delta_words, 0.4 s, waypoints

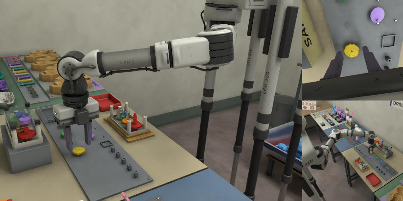R -191 423 714, 0 100 1, 80 0 59, 44. Base. Camera 457, 1 38 93, 100 -3 0

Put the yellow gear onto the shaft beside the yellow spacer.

R left 2 down 12 near 2 tipaway 0
